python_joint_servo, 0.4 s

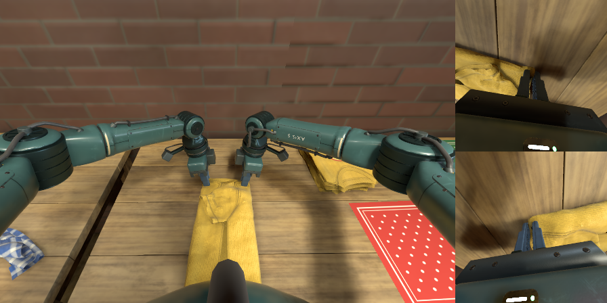R joints 76 15 -94 63 -90 74 137, 536 -53 837, -7 14 -99, -100 -1 7, 7. L joints 78 18 -97 65 93 -72 -44, 536 69 837, -6 -14 -99, 100 0 -6, 8. Torso joints 408. Base. Head 0 42. Camera 112 0 1343, 74 0 -67, 0 -100 0
right.servo_j([1.330, 0.267, -1.637, 1.102, -1.570, 1.290, 2.385])
right.gripper.move(0.007)
left.servo_j([1.364, 0.306, -1.700, 1.131, 1.623, -1.253, -0.760])
left.gripper.move(0.008)
torso.move(0.408)
base.move(0.000, 0.000, 0.000)
head.move(0.001, 0.733)

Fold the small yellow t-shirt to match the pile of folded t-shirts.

right.servo_j([1.323, 0.277, -1.643, 1.124, -1.576, 1.284, 2.400])
right.gripper.move(0.008)
left.servo_j([1.358, 0.314, -1.702, 1.146, 1.622, -1.252, -0.752])
head.move(0.001, 0.736)
